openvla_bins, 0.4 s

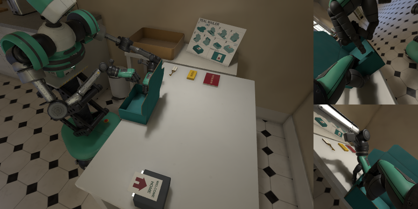R -121 -142 1058, 50 62 60, 87 -38 -32, 0, tips 21 44 80, 17 48 125, 6 43 74, -10 40 66, -22 39 60. L -66 -79 1111, -3 79 62, 35 -57 74, 3, tips 16 -42 122, 20 -60 124, 4 -60 124, -12 -60 120, -27 -61 109. Base. Camera 1476, 1 -72 -69

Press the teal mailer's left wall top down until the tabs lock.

130 132 133 128 124 124 0 128 128 128 128 128 128 128 128 128 128 128 128 128 128 128 128 128 128 128 128 128 0 128 128 128 128 128 128 128 128 128 128 128 128 128 128 128 128 128 128
